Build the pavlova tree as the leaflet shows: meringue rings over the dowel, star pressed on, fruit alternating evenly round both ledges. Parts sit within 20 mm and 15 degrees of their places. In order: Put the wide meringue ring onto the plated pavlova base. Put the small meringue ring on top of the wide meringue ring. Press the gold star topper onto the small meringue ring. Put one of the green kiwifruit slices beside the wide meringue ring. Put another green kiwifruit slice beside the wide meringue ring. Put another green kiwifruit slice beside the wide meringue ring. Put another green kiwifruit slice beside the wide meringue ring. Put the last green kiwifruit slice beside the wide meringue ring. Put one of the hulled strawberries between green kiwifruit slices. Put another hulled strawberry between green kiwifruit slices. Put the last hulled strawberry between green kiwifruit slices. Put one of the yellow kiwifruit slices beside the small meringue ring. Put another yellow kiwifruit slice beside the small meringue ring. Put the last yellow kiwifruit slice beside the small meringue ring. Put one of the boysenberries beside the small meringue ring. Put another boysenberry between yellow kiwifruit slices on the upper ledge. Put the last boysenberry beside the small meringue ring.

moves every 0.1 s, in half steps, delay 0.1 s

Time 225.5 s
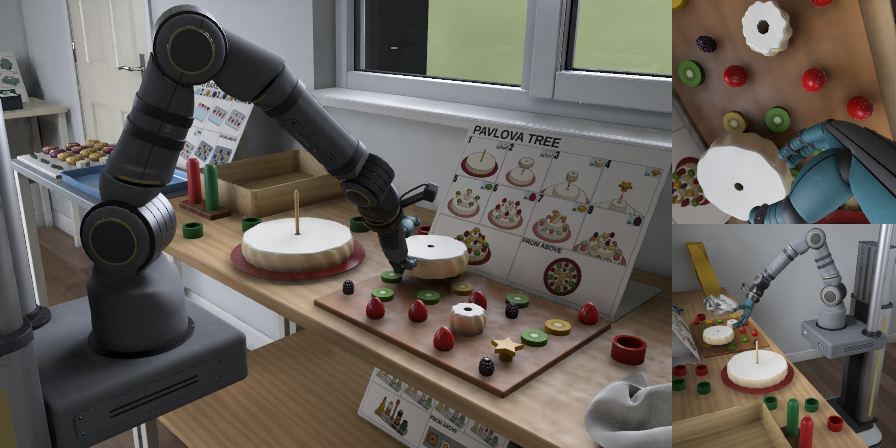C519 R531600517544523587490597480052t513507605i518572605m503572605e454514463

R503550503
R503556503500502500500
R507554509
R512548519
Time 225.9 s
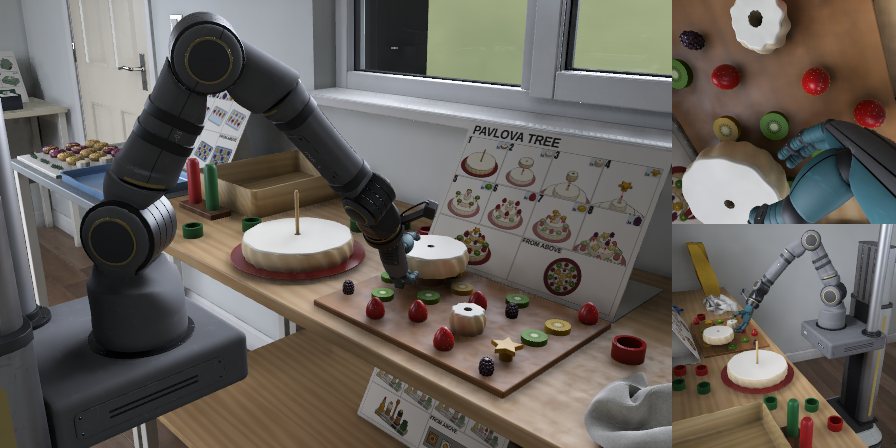C519 R532608518545522587489597480052t513507605i518572605m503572605e459516462

R517530534
R522516544
R522504544
R518500537
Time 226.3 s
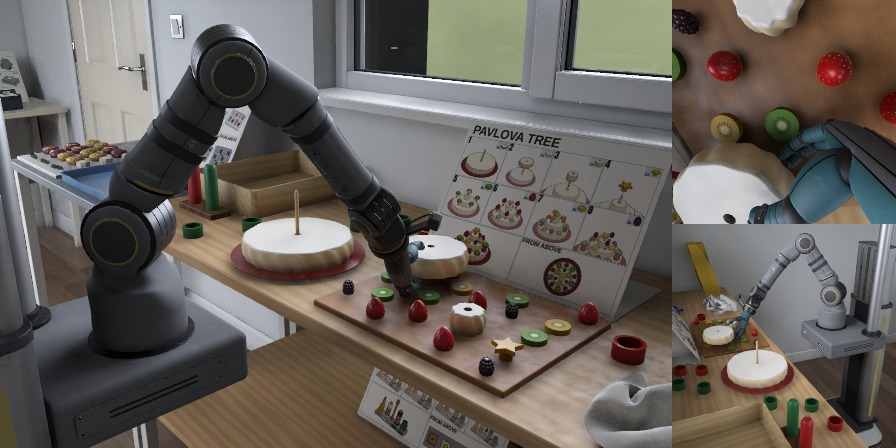C519 R535613524545522587489597480052t513507605i518572605m503572605e466520462

R513500522
hold
R503500503
Rt500502500i500497500m500497500
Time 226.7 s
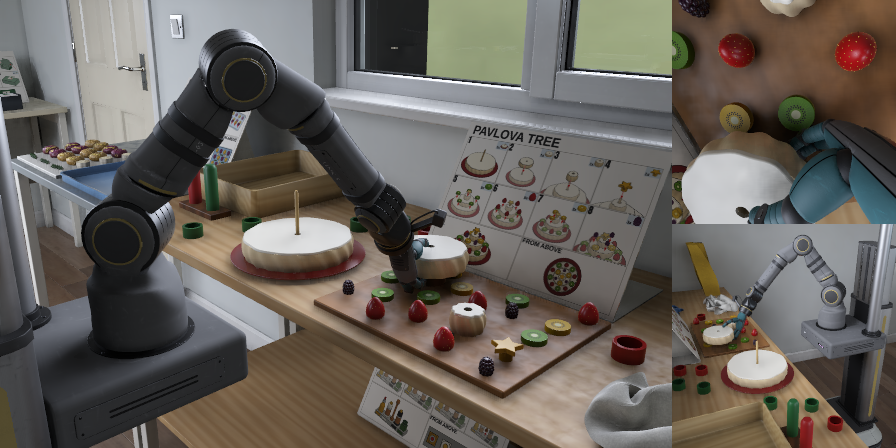C519 R537613527545523586489597480052t513507605i518572605m503572605e468522465

Rt500508500i500491500m500492500
Rt500512500i500488500m500488500
Rt500511500i500488500m500488500
Rt500499500i500500499m500501500
Rt500502499i500500499m500502499
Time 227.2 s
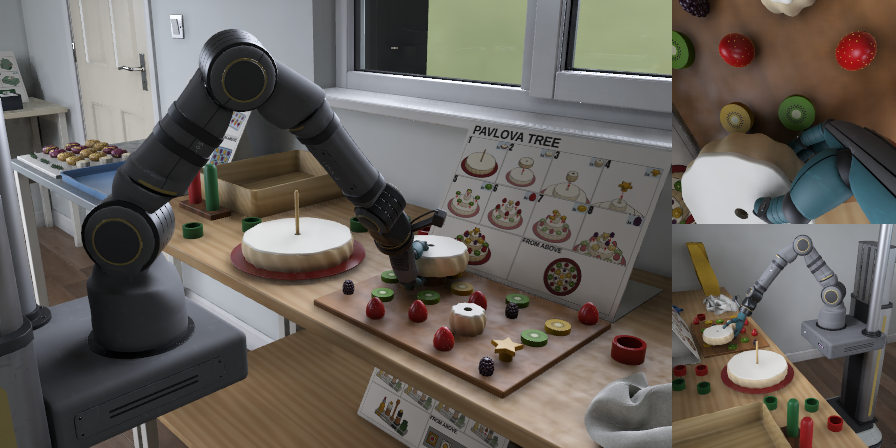C519 R537613527545522586489597480035t513515605i518562606m503563606e468522465

Rt500507498i500498499m500501499
Ri500496500
Rt501508499i500492499m500495499
hold
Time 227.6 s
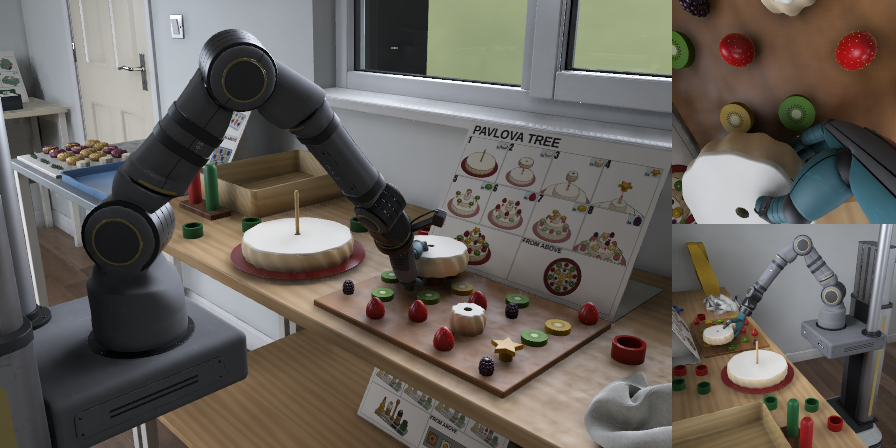C519 R537613528545522586489597480035t513516604i518564605m503565605e468522465

Rt501508499
hold
hold
R498476499500496500500
R494452504500492500500
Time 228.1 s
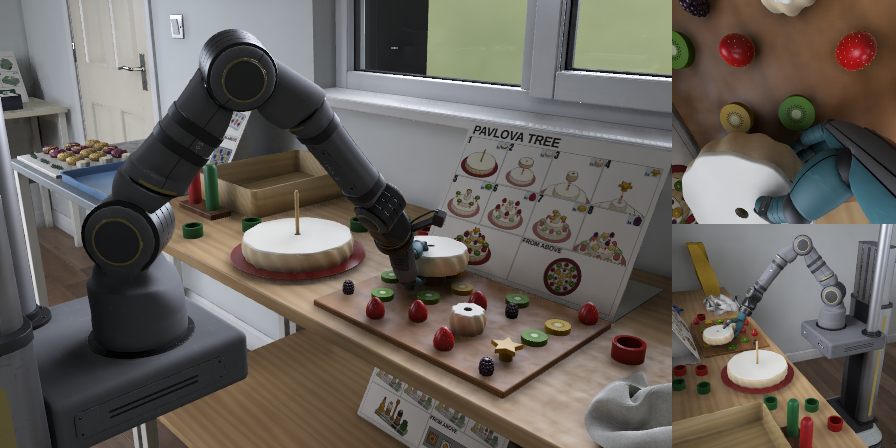C519 R537613528545522586489597480034t513516604i518562605m503563605e468522465

R479430516501484498500
R462422528501474498500
R446426542503466499500
R435434548503460499500
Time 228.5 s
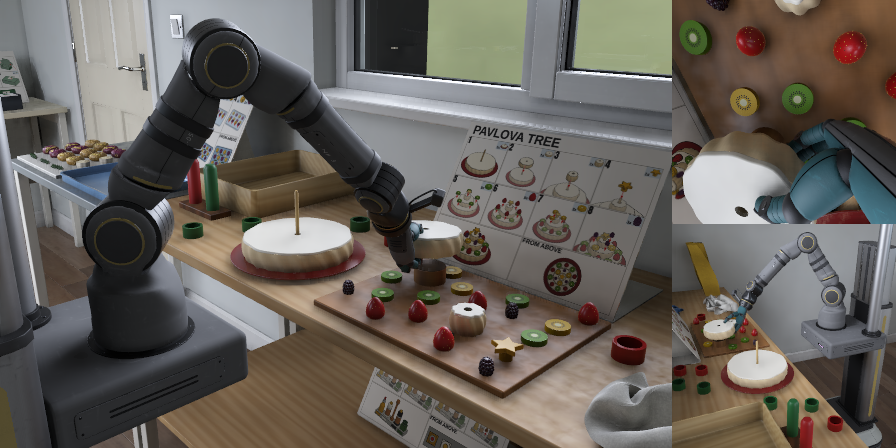C519 R534604530538522590492598480034t513516604i518562605m503563605e462518467

R431444553504456500500
R429450555504454500500
R428456556504454500500
R428460556502454501500
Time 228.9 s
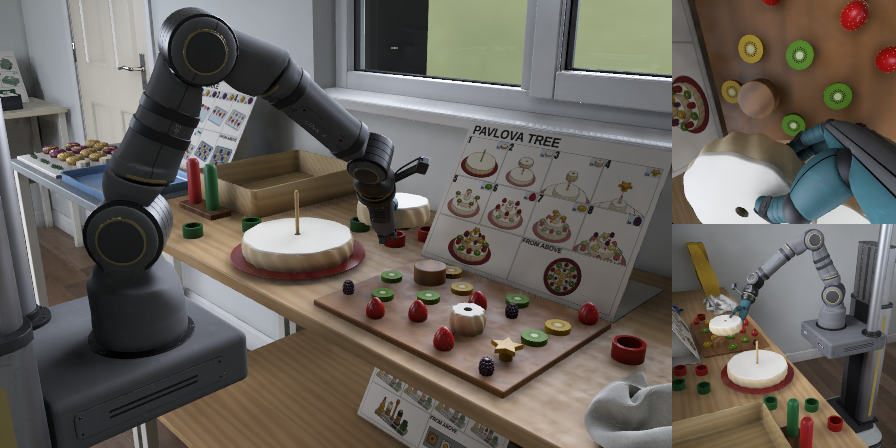C519 R521593539515520597497598480034t513516604i518562605m503563605e455514468

R428464556504454501500
R428464556504452501500
R428464556504454501500
R427464558504454501500
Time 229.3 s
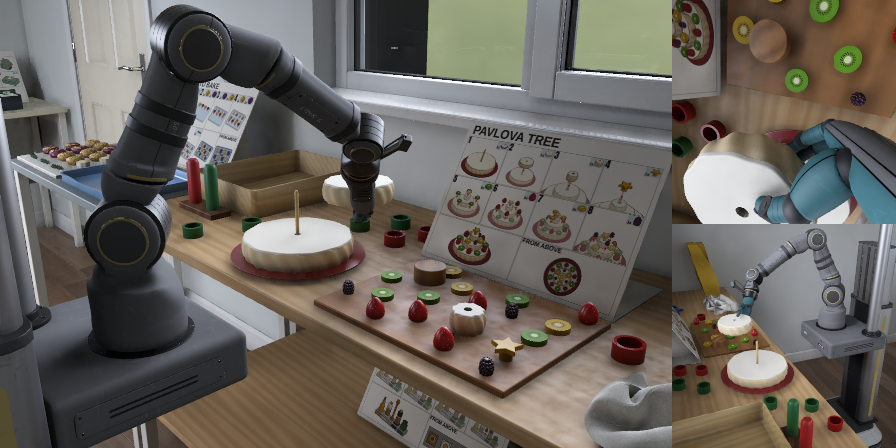C519 R508587549488519597502598481034t513516604i518562605m503563605e453514469

R421468563504454501500
R421474563504456501500
R425488560504462501500
R434502552504470501500
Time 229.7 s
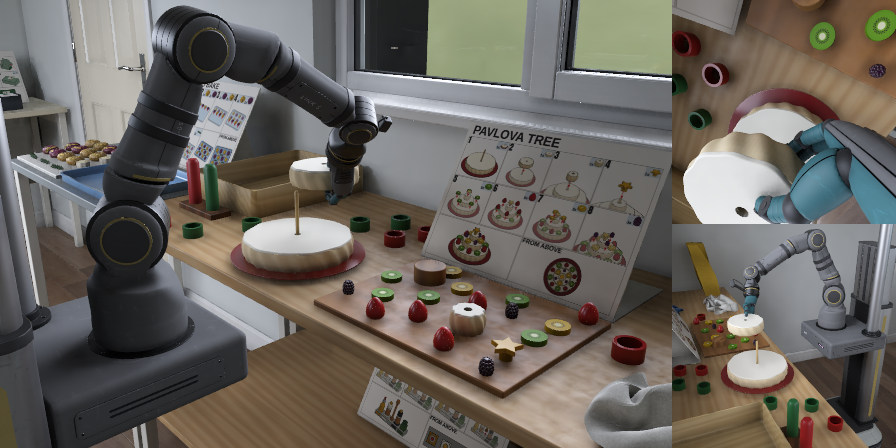C519 R494581559462517591507598484034t513516604i518562605m503563605e454514472

R451518540502476501500
R469528525502482501500
R487524512
hold
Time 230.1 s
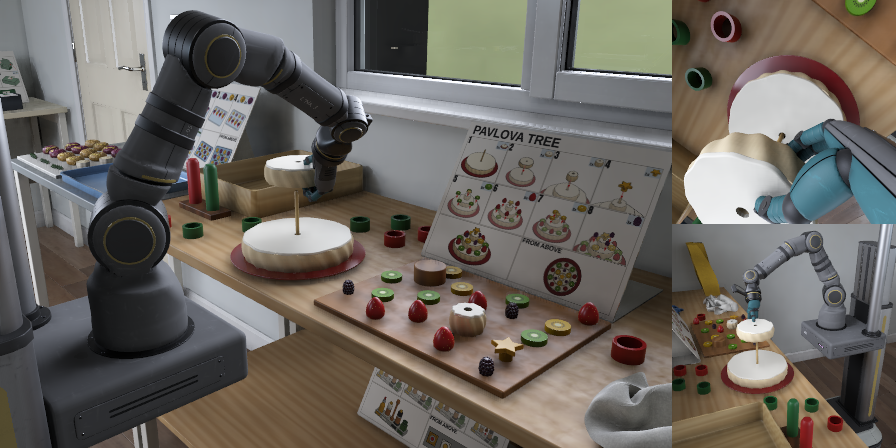C519 R484583566448516584509599486034t513516604i518562605m503563605e457516475

hold
hold
R501500498
hold
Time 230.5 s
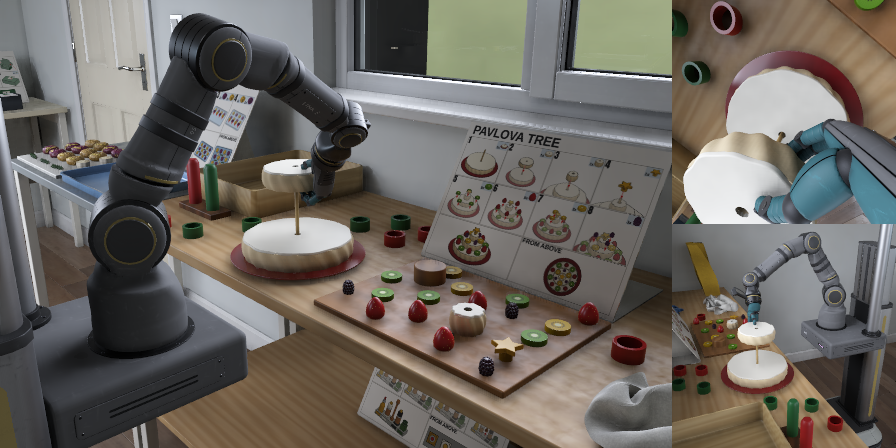C519 R483585567447516583509599487034t513516604i518562605m503563605e458517476

hold
R501500498e507502494
R501504498
R501508498
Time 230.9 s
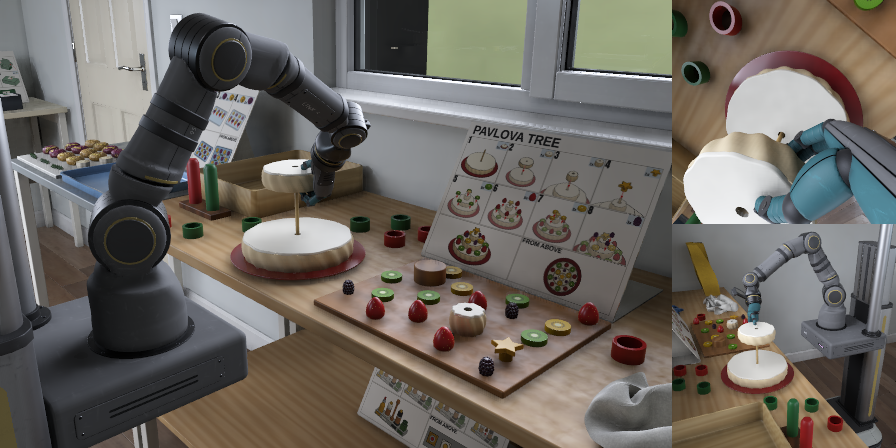C519 R483585567447516583509599487034t513516604i518562605m503563605e458517475

R501510498
R501512498
R501512498
R502512501
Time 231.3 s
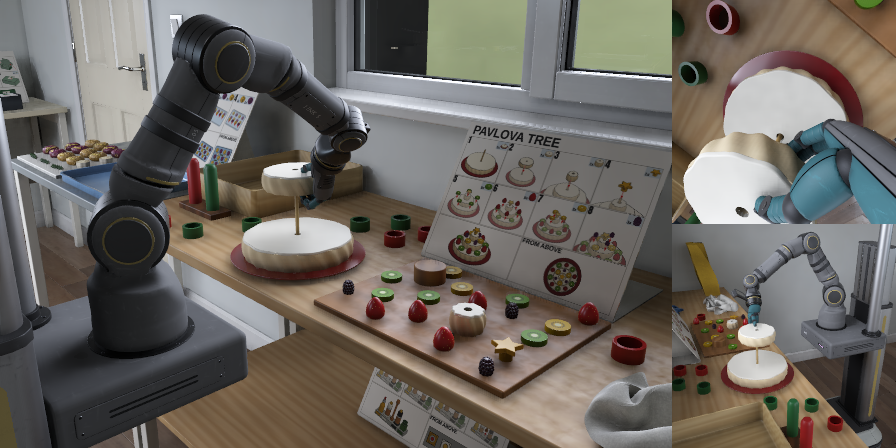C519 R483587566447516583509599487034t513516604i518562605m503563605e459518475

R502512501
R502514501
R501514498
R501512498
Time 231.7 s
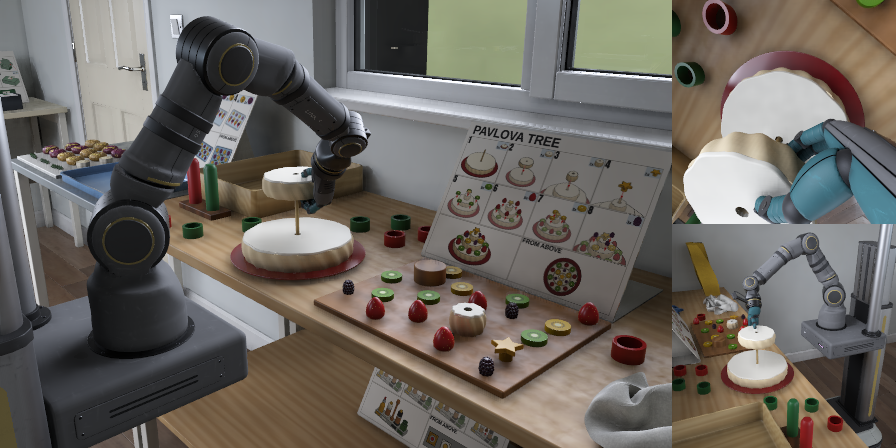C519 R483589567447516583509599487034t513516604i518562605m503563605e461518475

R500510500
hold
R500502500
hold
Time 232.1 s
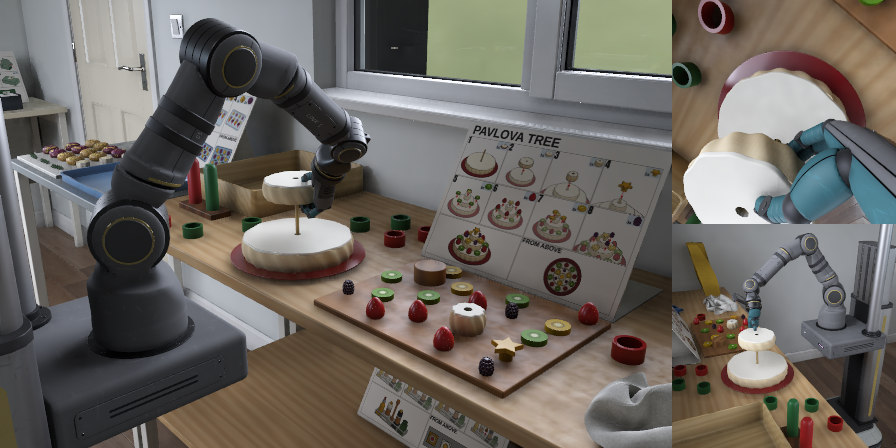C519 R483591567447516583509599487034t513516604i518562605m503563605e461519476

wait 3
R503498499
hold
hold
R501506498
R500512500
R500522500
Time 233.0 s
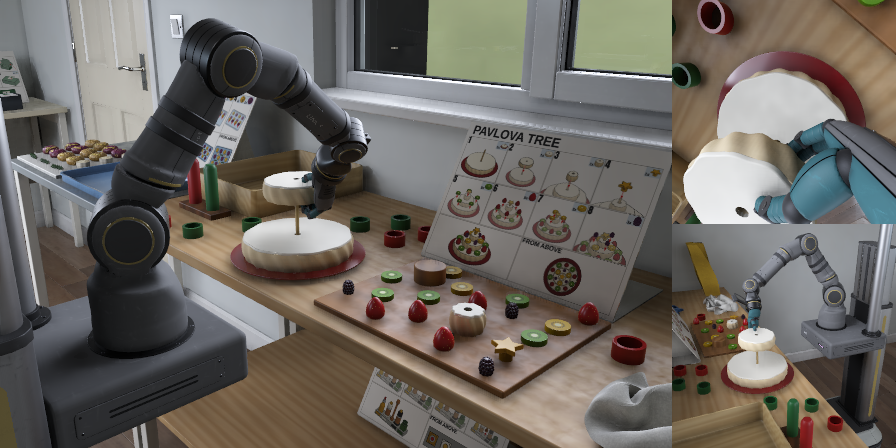C519 R483592566447516583509599487034t513516604i518562605m503563605e462519476

R500526500498500499500
R501528498494500498500
R501530498493500495500t500507499i499495499m500498500
R502532501491500495500t500502500i500498500m500499500
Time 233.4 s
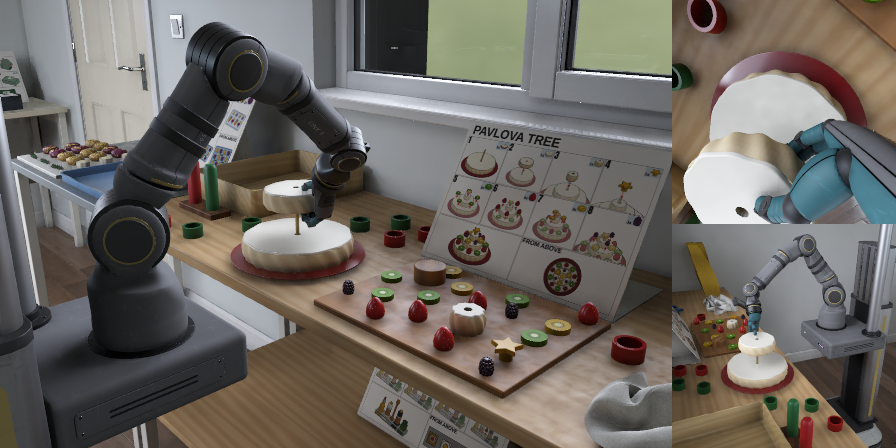C519 R483597566447518583509598485034t513516604i518562605m503563605e463520477

R500532500491500495500t500499500i500501500m500501500
R502528501491500495500t500499500i500501500m500501500
R501524498490500492500t500498500i500502500m500502500
R501520498490500492500t500497500i500502500m500503500
